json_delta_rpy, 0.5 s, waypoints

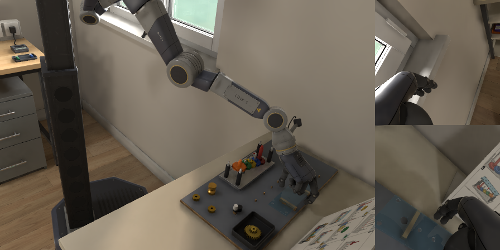R 464 -664 35, 0 0 -100, 36 -93 0, 70, tips 15 4 125, 24 89 125, 7 89 125, -10 40 66, -22 39 60. L 315 177 253, -16 6 -98, -93 34 17, 96, tips 15 12 123, 21 -106 124, 4 -106 125, -13 -107 122, -28 -104 102. Base. Camera -163 -1142 671, 39 76 -53, 91 -41 8

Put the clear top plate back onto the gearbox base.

{"right": {"position": {"x": -0.4, "y": 0.7, "z": -4.2}, "grip": 0.65, "thumb": {"thumb_x": 0.0, "thumb_y": 4.5, "thumb_z": 0.0}, "index": {"index_x": -1.0, "index_y": -5.5, "index_z": 0.0}, "middle": {"middle_x": 0.0, "middle_y": -4.5, "middle_z": 0.0}, "ring": {"ring_x": 0.0, "ring_y": -0.1, "ring_z": -0.1}, "little": {"little_x": 0.3, "little_y": 0.0, "little_z": 0.1}}, "left": {"position": {"x": -0.3, "y": 0.5, "z": -0.1}}, "base": {"forward": 0.1, "left": 0.0, "turn_left": 0.0}}
